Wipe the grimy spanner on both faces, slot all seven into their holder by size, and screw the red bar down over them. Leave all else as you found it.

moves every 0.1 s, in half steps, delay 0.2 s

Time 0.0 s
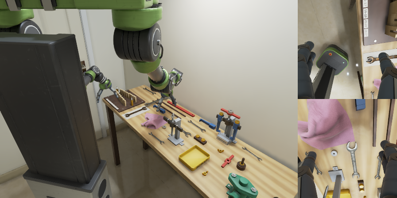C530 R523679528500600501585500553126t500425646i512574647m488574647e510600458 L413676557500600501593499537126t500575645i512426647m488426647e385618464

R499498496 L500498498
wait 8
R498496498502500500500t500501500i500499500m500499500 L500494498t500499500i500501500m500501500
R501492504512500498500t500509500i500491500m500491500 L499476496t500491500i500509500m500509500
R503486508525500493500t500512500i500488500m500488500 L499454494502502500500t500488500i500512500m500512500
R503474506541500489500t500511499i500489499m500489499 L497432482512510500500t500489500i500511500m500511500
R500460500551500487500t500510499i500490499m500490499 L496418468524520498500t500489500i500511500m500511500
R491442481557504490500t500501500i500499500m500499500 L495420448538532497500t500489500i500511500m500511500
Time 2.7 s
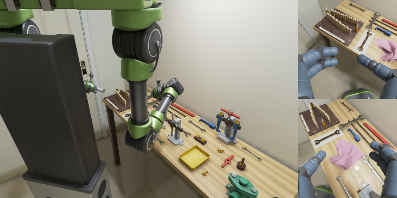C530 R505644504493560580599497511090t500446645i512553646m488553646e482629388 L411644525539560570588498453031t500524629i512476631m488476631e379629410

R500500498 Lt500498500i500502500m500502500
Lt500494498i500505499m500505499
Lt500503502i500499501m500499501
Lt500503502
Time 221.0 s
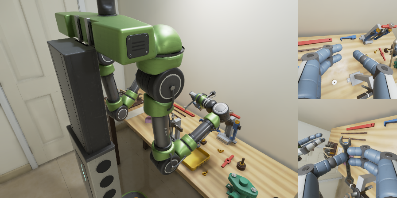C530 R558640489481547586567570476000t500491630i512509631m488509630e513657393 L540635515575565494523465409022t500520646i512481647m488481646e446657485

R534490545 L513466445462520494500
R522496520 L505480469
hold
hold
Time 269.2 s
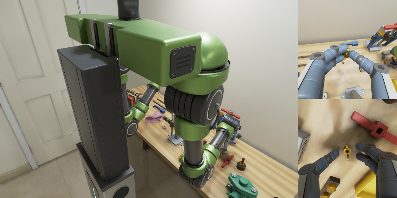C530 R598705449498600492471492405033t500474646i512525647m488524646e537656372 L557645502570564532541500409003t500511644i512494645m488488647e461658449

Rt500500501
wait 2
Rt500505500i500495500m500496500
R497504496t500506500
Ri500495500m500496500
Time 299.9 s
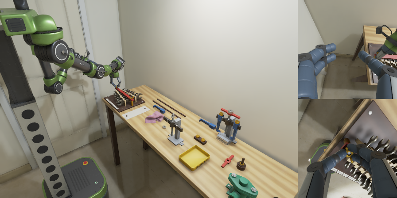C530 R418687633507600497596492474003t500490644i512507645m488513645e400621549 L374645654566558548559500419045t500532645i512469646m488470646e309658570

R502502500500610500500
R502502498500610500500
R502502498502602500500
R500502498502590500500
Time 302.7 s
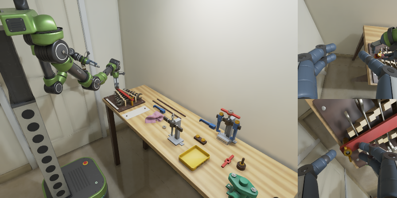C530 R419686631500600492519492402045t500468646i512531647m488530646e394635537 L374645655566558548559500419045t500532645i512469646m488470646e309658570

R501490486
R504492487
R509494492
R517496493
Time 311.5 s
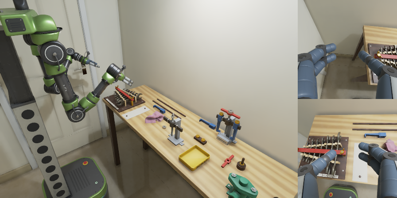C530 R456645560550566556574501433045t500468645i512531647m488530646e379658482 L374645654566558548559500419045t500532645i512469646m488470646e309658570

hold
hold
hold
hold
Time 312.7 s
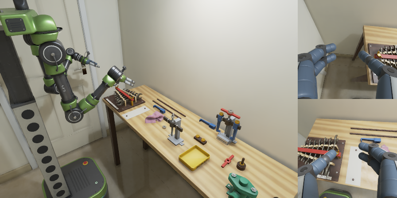C530 R457645558551564557575500434045t500468645i512531647m488530646e379658482 L374645654566558548559500419045t500532645i512469646m488470646e309658570

hold
hold
hold
hold
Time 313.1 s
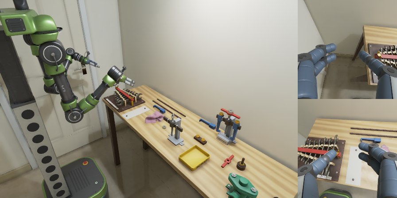C530 R457645558551564557575500434045t500468645i512531647m488530646e379658482 L374645654566558548559500419045t500532645i512469646m488470646e309658570

hold
hold
hold
hold
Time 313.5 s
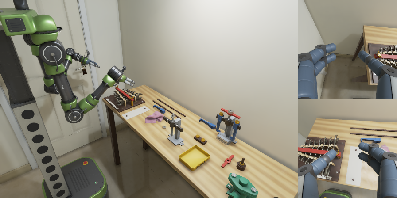C530 R457645558551564557575500434045t500468645i512531647m488530646e379658482 L374645654566558548559500419045t500532645i512469646m488470646e309658570

done
